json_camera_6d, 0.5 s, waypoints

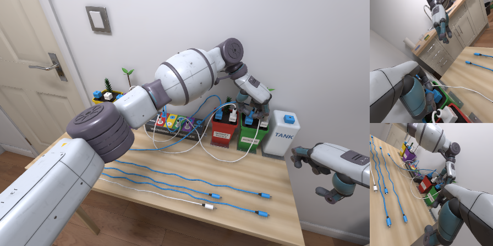R 335 149 467, 4 59 81, -37 -74 56, 35, tips 23 20 140, 23 97 141, 9 54 93. L 256 -29 665, 14 68 72, -85 -29 44, 0, tips 23 -44 134, 27 -71 138, 9 -56 76. Base. Camera 578, 2 -76 -65
{"right": {"position": [0.335, 0.149, 0.467], "rotation": [-0.928, 0.320, -0.190, -0.370, -0.742, 0.559], "gripper": 0.035, "thumb": [0.023, 0.020, 0.140], "index": [0.023, 0.097, 0.141], "middle": [0.009, 0.054, 0.093]}, "left": {"position": [0.256, -0.029, 0.665], "rotation": [-0.502, 0.678, -0.537, -0.853, -0.286, 0.437], "gripper": 0.000, "thumb": [0.023, -0.044, 0.134], "index": [0.027, -0.071, 0.138], "middle": [0.009, -0.056, 0.076]}, "base": [0.000, 0.000, 0.000]}

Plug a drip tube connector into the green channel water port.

{"right": {"position": [0.335, 0.149, 0.467], "rotation": [-0.928, 0.320, -0.190, -0.370, -0.742, 0.559], "gripper": 0.036, "thumb": [0.022, 0.019, 0.139], "index": [0.023, 0.097, 0.141], "middle": [0.009, 0.054, 0.092]}, "left": {"position": [0.256, -0.026, 0.669], "rotation": [-0.502, 0.677, -0.538, -0.853, -0.286, 0.437], "gripper": 0.000, "thumb": [0.028, -0.069, 0.118], "index": [0.033, -0.044, 0.119], "middle": [0.009, -0.056, 0.079]}, "base": [0.000, 0.000, 0.000]}
